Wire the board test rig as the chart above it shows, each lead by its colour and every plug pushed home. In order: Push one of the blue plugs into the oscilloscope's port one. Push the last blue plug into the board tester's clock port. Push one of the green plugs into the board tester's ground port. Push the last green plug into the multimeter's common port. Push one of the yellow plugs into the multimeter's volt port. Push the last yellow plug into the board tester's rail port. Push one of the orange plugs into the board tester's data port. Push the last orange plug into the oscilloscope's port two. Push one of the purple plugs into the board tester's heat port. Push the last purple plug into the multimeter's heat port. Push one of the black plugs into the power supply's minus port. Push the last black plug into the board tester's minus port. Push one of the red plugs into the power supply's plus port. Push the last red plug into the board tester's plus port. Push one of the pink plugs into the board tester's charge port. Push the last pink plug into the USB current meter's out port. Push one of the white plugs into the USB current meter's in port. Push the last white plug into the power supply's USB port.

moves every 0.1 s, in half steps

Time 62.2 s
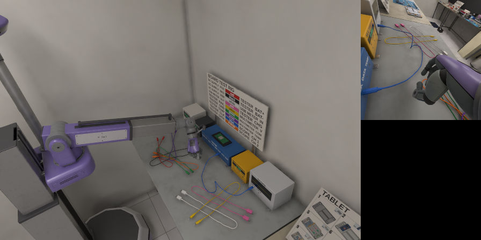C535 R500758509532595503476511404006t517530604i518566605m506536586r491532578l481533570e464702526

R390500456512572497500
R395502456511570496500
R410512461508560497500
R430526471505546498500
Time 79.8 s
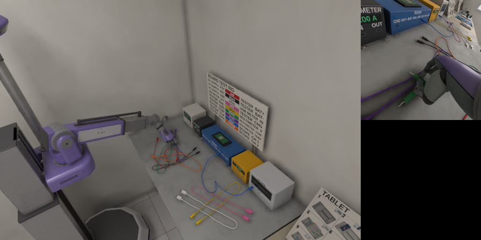C535 R454772569516596525562511422000t519537605i519556603m507532571r492528565l483531557e410712559

R484416477
R513426460498502499500
R552450443496504498500
R584476431496506500500
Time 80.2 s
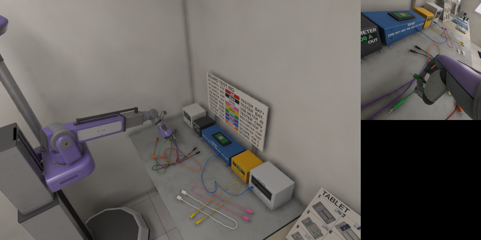C535 R456758562516596524561510421000t519537605i519556603m507532570r492528564l483531556e411701553

R600492426496508498500
R607500425495508497500
R607502425495508497500
R610502424493508497500
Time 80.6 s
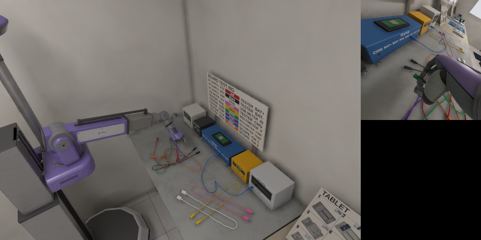C535 R476757548517596520557507418000t519537605i519556603m507532570r492528564l483531556e429701544

R607502425495510497500t502522481i504483488r499501499
R607500425495510496500
R607500425495508496500
R604502426493508497500
